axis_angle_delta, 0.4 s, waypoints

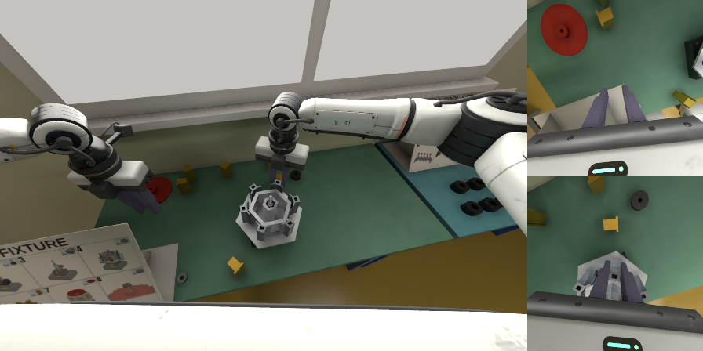R 472 -40 141, 0 0 -100, -30 -95 0, 21. L 363 315 175, 0 0 -100, 0 -100 0, 31. Base. Head 1 52. Camera 145 1 603, 62 1 -79, 2 -100 0

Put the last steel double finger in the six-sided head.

right position: 0.0 0.0 -0.6; rotation: -0.20 -0.97 -0.12 0.1; gripper: 0.0
left position: 0.0 0.0 0.0
base: 0.0 0.0 0.0
